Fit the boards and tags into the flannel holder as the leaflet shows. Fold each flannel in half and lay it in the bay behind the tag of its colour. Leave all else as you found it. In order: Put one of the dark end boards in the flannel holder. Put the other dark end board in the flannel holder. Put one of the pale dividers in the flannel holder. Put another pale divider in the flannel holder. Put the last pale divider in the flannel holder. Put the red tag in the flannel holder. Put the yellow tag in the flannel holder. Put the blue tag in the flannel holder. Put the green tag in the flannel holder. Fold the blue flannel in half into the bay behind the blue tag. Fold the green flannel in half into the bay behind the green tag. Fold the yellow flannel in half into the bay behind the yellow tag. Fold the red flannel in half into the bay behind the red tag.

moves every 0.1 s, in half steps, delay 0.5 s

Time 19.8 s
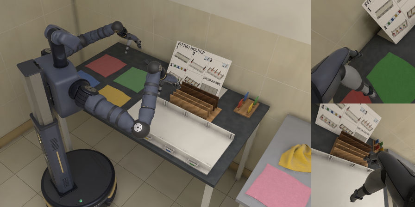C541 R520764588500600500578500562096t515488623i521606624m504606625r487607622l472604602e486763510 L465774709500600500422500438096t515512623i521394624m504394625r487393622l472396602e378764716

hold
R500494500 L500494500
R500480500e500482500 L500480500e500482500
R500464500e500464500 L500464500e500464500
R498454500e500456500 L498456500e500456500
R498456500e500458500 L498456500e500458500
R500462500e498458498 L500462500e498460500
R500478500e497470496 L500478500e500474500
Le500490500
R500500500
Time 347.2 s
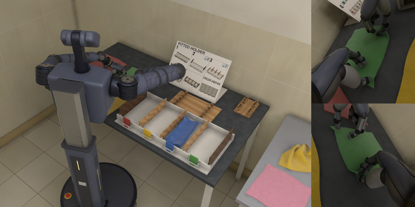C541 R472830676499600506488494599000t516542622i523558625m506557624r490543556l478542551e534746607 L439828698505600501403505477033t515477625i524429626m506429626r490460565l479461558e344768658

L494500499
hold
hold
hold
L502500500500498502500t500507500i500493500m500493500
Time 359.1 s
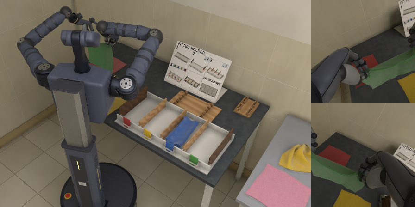C541 R429748680477596516559500581001t514542622i523558625m506557624r490543556l478542551e501703625 L395748705523596484441501419000t515459622i523444624m506445624r490457556l478458551e311735649

B500500488
B500500480
R504500499 B500500473
L504500500 B500500467
B500500461
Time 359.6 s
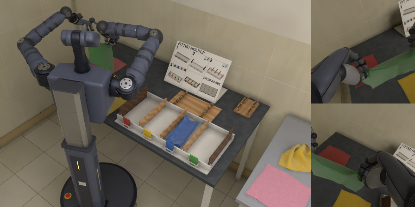C541 R429748680477596516559500581001t514542622i523558625m506557624r490543556l478542551e501703624 L395748705523596484441501419000t515459622i523444624m506445624r490457556l478458551e311735650

B500500456
B500500450
L502498498 B500500445
R502500498 B500500440
B500500436
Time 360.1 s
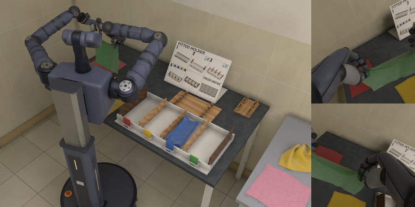C541 R441748678479596518567500575001t514542622i523558625m506557624r490543556l478542551e507703617 L410748706521596482434501425000t515459622i523444624m506445624r490457556l478458551e319735657

B500500431
L500500498 B500500428
R502498498i499491497 B500500425
B500500422
B500500420
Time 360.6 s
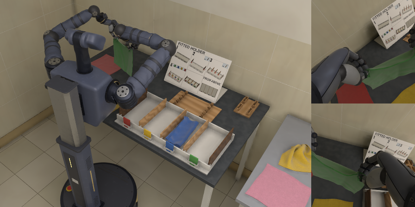C541 R467748668483596522581500559000t514542622i523558625m506557625r490543556l478542551e518703596 L442748702517596478419501441000t516459622i523444624m506445624r490457556l478458551e342735673

Rt503515494 B500500419
B500500418
Ri499491496 B500500417
L500498498 B500500417
B500500418
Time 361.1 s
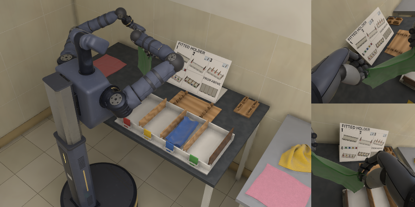C541 R501748644491596527595500531000t514542622i523558625m506557625r490543556l478542551e526703556 L488748684509596474405500469000t516459622i523444624m506446624r490457556l478458551e387735689

Ri498491497m500490496 B500500419
B500500421
R498500500 B500500424
B500500427
Rt504516494 B500500430
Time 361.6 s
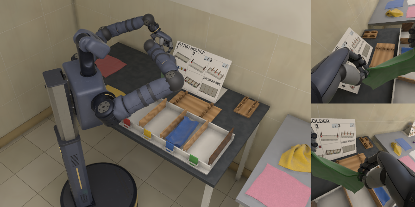C541 R525748611500596528600500499000t514542622i524557624m506558625r490543556l478542551e521703520 L525748653500596472400500501000t516459622i523444624m506446624r490457556l478458551e431735689

R498500500498500500500 B500500434
Rm499490495 L500500502 B500500439
Ri498491497m499489495 B500500444
R500498502t504516493 L498500502 B500500449
B500500455
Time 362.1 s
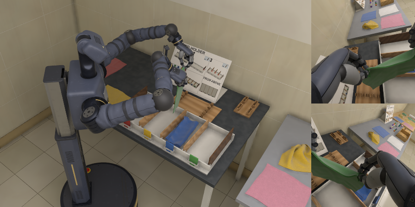C541 R537748575508596527595500470000t513542622i524556625m506557625r490543556l478542551e507703489 L549748615492596474404500530000t517459622i523444624m506446623r490457556l478458551e470735677

Rt504517493 B500500460
L500500502 B500500466
B500500473
R500500502 B500500480
L500498504 B500500486
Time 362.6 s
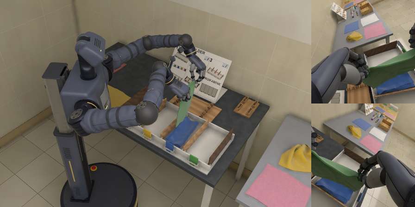C541 R539748550513596524588500452000t513542623i523556625m506557625r490543556l478542551e494703473 L559748587487596476412500548000t517459622i523444624m506446623r490457556l478458551e491735665

R500500504 B500500492
B504500498
L500500502 B516500501
B531500501
L510508497502500502500 B543500500
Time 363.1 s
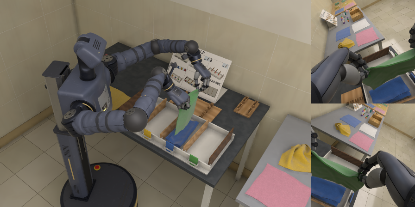C541 R538748536516596523582500443000t513542623i523556625m506557626r490543556l478542551e484703464 L561748571485596477418500557000t517459622i523444624m506446623r490457556l478458551e504735654

B550500500
B551500501
B545500501
B533500500
B517500500
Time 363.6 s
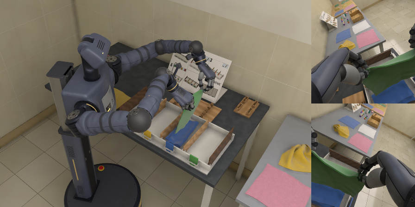C541 R548748534516596522582500442000t513542623i523556625m506557626r490543556l478542551e495703460 L573748568485596477418501557000t517459622i523444624m506446623r490457556l478458551e517735651

hold
R488494500
hold
L502500500
hold
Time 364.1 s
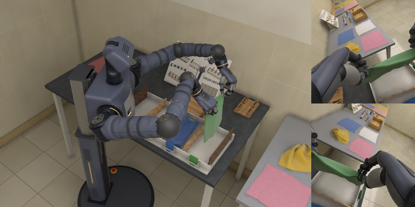C541 R570749529515596522582501442000t513542623i523556625m506557626r490543556l478542551e514703457 L594749563484596478418499557000t517459622i523444624m506446623r490457556l478458551e536735647

hold
hold
hold
hold
hold
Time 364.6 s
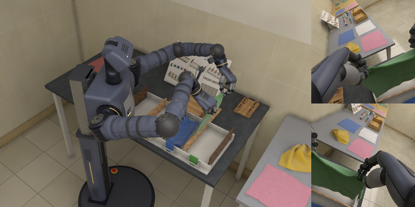C541 R570749529516596522582500442000t513542623i523556625m506557626r490543556l478542551e515703456 L594749563484596478418500557000t517459622i523444624m506446623r490457556l478458551e537735647

hold
hold
hold
hold
hold
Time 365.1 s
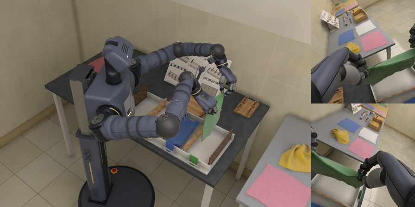C541 R569748529516596522582500442000t513542623i523556625m506557626r490543556l478542551e515703456 L593748563484596478418500557000t517459622i523444624m506446623r490457556l478458551e537735647

hold
hold
hold
hold
hold
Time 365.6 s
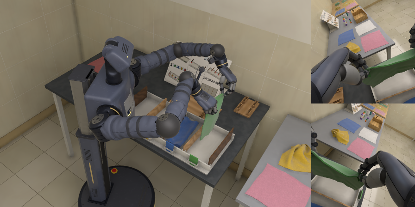C541 R569748529516596522582500442000t513542623i523556625m506557626r490543556l478542551e515703456 L593748563484596478418500557000t517459622i523444624m506446623r490457556l478458551e537735647

hold
hold
hold
hold
hold
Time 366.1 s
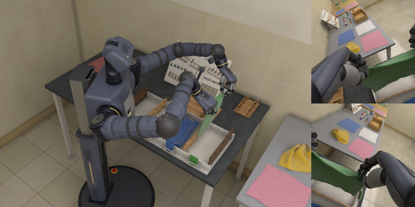C541 R569748529516596522582500442000t513542623i523556625m506557626r490543556l478542551e515703456 L593748563484596478418500557000t517459622i523444624m506446623r490457556l478458551e537735647

hold
hold
hold
hold
hold
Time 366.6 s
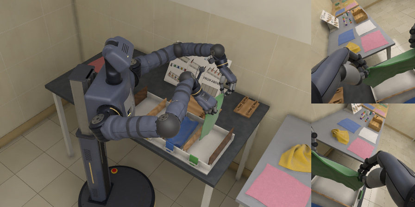C541 R569748529516596522582500442000t513542623i523556625m506557626r490543556l478542551e515703456 L593748564484596478418500557000t517459622i523444624m506446623r490457556l478458551e537735647

hold
hold
hold
hold
hold
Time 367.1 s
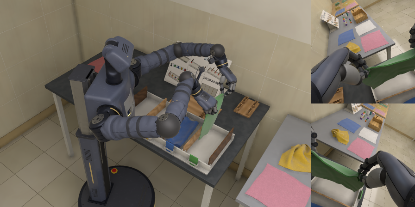C541 R569748529516596522582500442000t513542623i523556625m506557626r490543556l478542551e515703456 L593748563484596478418500557000t517459622i523444624m506446623r490457556l478458551e537735647

hold
hold
hold
hold
hold
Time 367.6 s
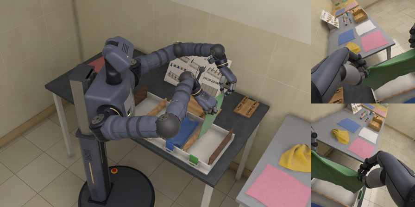C541 R569748529516596522582500442000t513542623i523556625m506557626r490543556l478542551e515703456 L593748563484596478418500557000t517459622i523444624m506446623r490457556l478458551e537735647

R498504500 L498504500
R496510501 L498510500
R494514501500502500500 L496514500500502500500
R494516501 L496516500
R492520501500502500500 L496518500500502500500
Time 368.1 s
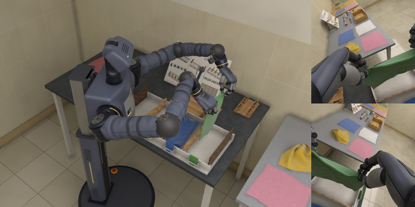C541 R569748529516596522582500442000t513542623i523556625m506557626r490543556l478542551e515703456 L593748563484596478418500557000t517459622i523444624m506446623r490457556l478458551e537735647

R490522503500504500500 L494522499500504500500
R490524503 L492524499
R490528503500502500500 L492526499500504500500
R488530502500504500500 L492530499500504500500
R488532502500504500500 L492530499500504500500
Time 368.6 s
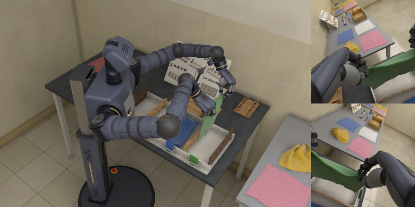C541 R568752529516596522581500442000t513542623i523556625m506557626r490543556l478542551e515704456 L593752563484596478419500558000t517459622i523444624m506446623r490457556l478458551e536736647

R488530502500504500500 L494528499
R488528502500504500500 L494528499500504500500
R490528503 L494526499
R494526501500502500500 L494524499
R496524501 L496522501
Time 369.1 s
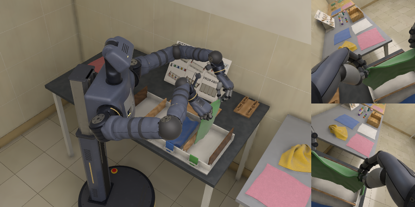C541 R565759530517596522579500439000t513542623i523556625m506557626r490543556l478542551e517707457 L591759563483596479421500561000t517459622i523444624m506446623r490457556l478458551e535740649

R496522501 L498524502500502500500
R498522502 L498524502
R498524500 L498522502
R498524500 L498522502i499507498
R498522502 L498522500
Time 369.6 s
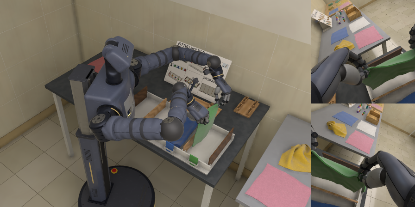C541 R563767531518596521577500437000t513542623i523556625m506557626r490543556l478542551e519710458 L589767563483596479422500563000t517459622i523444624m506446623r490457556l478458551e534743651

R498522502 L498522500
R498524502 L498524502t500487495m500505498
R498524500 L500522502e495500505
R498524500 L500522500
R500522498 L500520498t500486495
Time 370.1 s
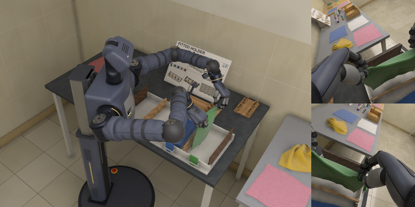C541 R562774531518596521577500437000t513542623i523556625m506557626r490543556l478542551e520713459 L589773564483596479423500563000t517459622i523444624m506446623r490457556l478458551e532746652

R504520497 L502520496
R509518493 L507516495
R511516489 L511516493500498500500i498508497m500506497
R513514490500498500500 L511514491
R513512490 L511514491500498500500
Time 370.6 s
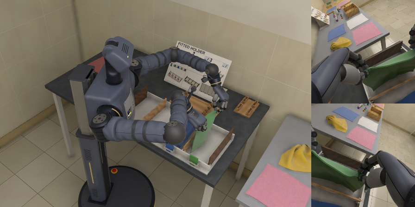C541 R562781531518596521577500437000t513542623i523556625m506557626r490543556l478542551e522717460 L589780564483596479423500564000t517459623i523444625m506447624r490457556l478458551e531748653

R511514489 L511516491
R511518489500498500500 L511518491500498500500
R513522490 L513522492
R516522488 L513524490500498498500
R518524486 L516524488
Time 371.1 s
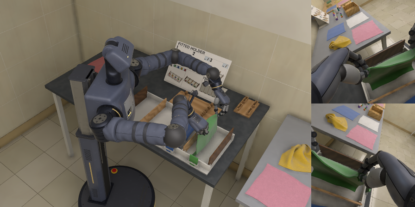C541 R565785529517596521578500438000t513542623i523556625m506557626r490543556l478542551e522719458 L591784562483596479422500563000t517458623i523444625m506446624r490457556l478458551e532749651

R518526486500498500500 L516524488500498500500
R518526486 L516526488
R518524486500498498500 L516526488
R516524486 L513522490498498500500
R514522488 L513520490
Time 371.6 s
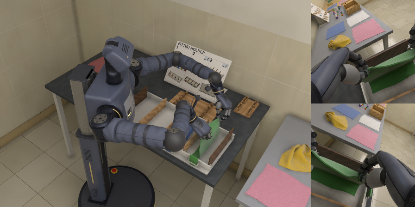C541 R569792526517596522579500438000t513542623i523556625m506557626r490543556l478542551e522724456 L595791559483596479421500561000t517458623i523444625m506446624r490457556l478458551e535752647

R511518489500498500500 L511518491500498498500
R511516491 L509518493
R509514493 L509516493
R507512493 L507512493
R507510495 L505508495500498500500
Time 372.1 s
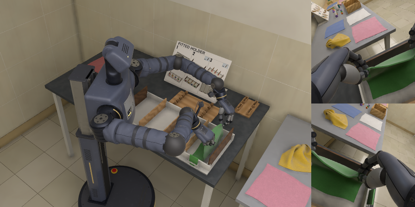C541 R574798522517596522580500440000t513542623i523556625m506557626r490543556l478542551e522728454 L599798556483596478420500560000t517458623i523444625m506446624r490457556l478458551e537756643

R506506497 L504506497
R502504498
hold
L500500500
hold
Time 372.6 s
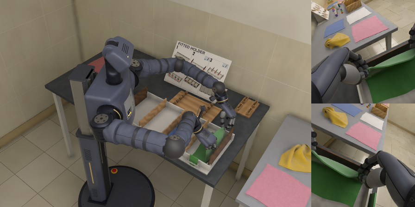C541 R576802520517596522580500440000t513542623i523556625m506557626r490543556l478542551e522730453 L601801554484596478420500560000t517458623i523444625m506446624r490457556l478458551e538757641

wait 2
R498502502500500502500 L498504502500500502500
R496508503502500502500 L495510505502500502500
R491512507504500502500 L491514507504500502500
R489514507503500504500 L489514507503500504500
R489512509503500504500 L489514509503500504500
R487512510503500504500 L486514512503500504500
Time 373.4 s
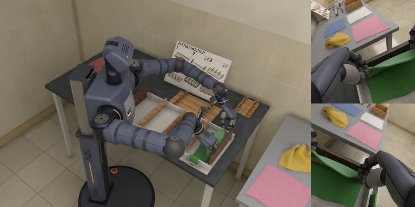C541 R577803520517596522580500440000t513542623i523556625m506557626r490543556l478542551e522731453 L602802553484596478419500559000t517458623i523444625m506446624r490457556l478458551e539758640

R482512514503500506500 L482512514503500506500
R482510514503500506500 L482512514505500507500e497492508
R482512514505500507500 L482512512505500507500
R482512512505500507500 L482512512503500506500
R482512512503500504500 L484514512503502506500
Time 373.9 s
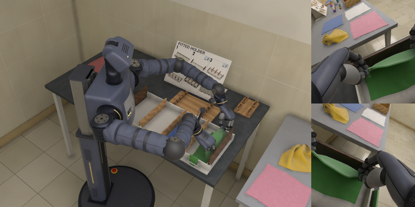C541 R574806522513596525580505440000t513542623i523556625m506557626r490543556l478542551e522733453 L599806556481596481420496559000t517458623i523444625m506446624r490457556l478458551e538758642

R484512512503500504500 L484514512505502505500
R485514510503500506500 L485512510505500505500
R487512508503500504500 L487512508503500504500
R489508507504500502500 L491510507
R491506505502500502500 L493506505502500502500
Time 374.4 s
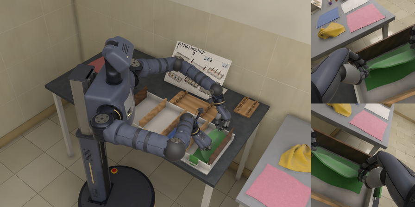C541 R569810526507595529580512441000t513542623i523556625m506557626r490543556l478542551e523735454 L594810560475595484420488559000t517459623i523444625m506446624r490457556l478458551e536758644

R496504503 L496504503
R498502502500500502500
hold
hold
L500498500
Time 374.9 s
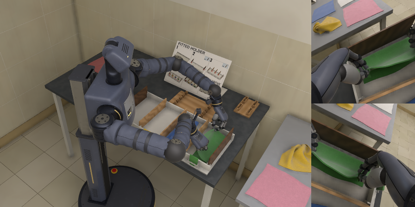C541 R566813529504595532579516441000t513542623i523556625m506557626r490543556l478542551e523737455 L591813562471595487421484559000t517459623i523444625m506446624r490457556l478458551e535758645

Rt504515494i499493497m500491495r500500501 Lt500488495i499507498m499504498
R500498498t503503498i500500499m500499498r500500503l500499501 Lt499499499i500499500m500497500r500502502l500501501
Rt502489501i500510500m500509499r500496506l501498506 L502498500t498512501i500490500m500488501r500502507l501502505
R502496498t502482502i500514501m500512500r500497508l501498507 L502496498t498517501i500487500m501484501r500502508l501502508
Rt501482502i500513501m500512501 Lt498516501i500488500
Rt500490501i500506501m500506501r500500504l500499503 L500498498i500494501r500500504
R500496500t500497500i500501500m500501500l500500502 L500496498t500503500
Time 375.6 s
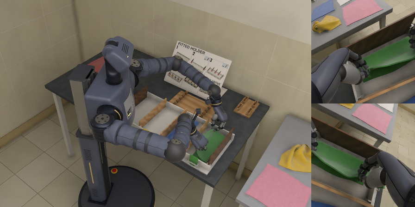C541 R565813529503595532579517441000t513542623i524556625m507557625r490543556l478542551e523738455 L590813562471595488421483559000t517459623i523444625m506446624r490457556l478458551e535758645

R502496498l500500501 L502496498
R502496498
L500498500i500501499
L500496500
R500498498
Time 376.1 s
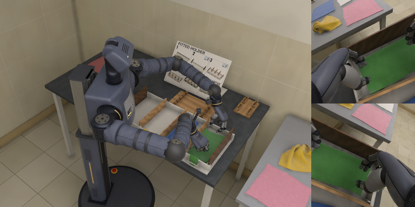C541 R565813529503595532579517441033t515523625i524571626m506571625r490540565l479539559e523737455 L591813562471595488421483559032t515476624i523429626m507430625r490460565l479461559e535758645

hold
R500498500 L500500498
hold
hold
hold
